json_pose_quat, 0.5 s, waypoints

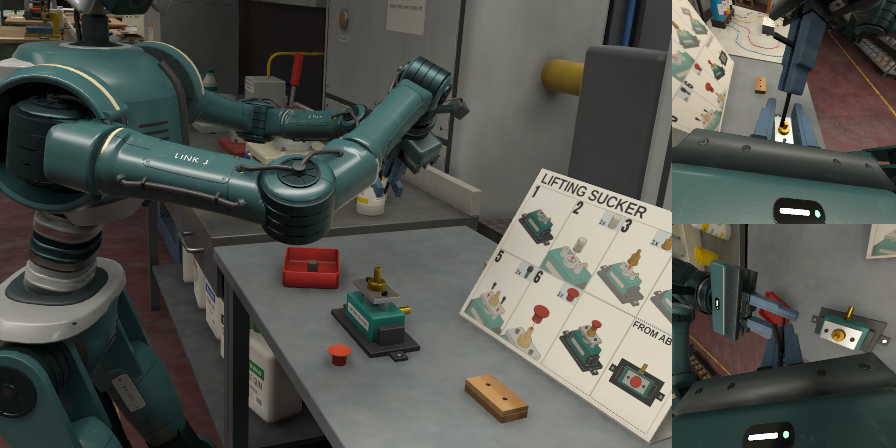R 483 84 267, -14 61 -78, 64 -54 -54, 4. L 478 102 236, 25 -90 -34, -96 -27 0, 23. Base. Camera 417 -1061 547, -2 95 -31, 100 4 5
{"right": {"position": [0.483, 0.084, 0.267], "rotation": [0.327, -0.877, -0.348, -0.051], "gripper": 0.004}, "left": {"position": [0.478, 0.102, 0.236], "rotation": [0.348, 0.654, -0.495, 0.455], "gripper": 0.023}, "base": [0.000, 0.000, 0.000]}

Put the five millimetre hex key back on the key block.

{"right": {"gripper": 0.000}, "left": {"position": [0.478, 0.103, 0.235], "rotation": [0.347, 0.654, -0.495, 0.455], "gripper": 0.000}}
